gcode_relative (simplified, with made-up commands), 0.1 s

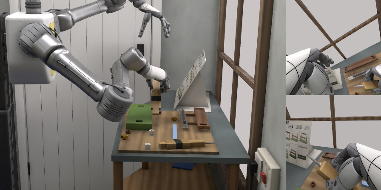R 586 -9 176, 10 61 -79, 99 -17 0, 25, tips 15 27 134, 25 68 135, 7 68 135, -11 75 131. L 579 64 402, 0 0 -100, -100 0 0, 104, tips 9 10 133, 25 -112 135, 6 -113 135, -11 -113 131. Camera 232 -1849 609, 15 96 -25, 99 -15 1

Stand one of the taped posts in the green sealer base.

T1 G91 G1 X-3.5 Y8.6 Z6.1 A3.8 B-1.1 C-0.3 S9.5
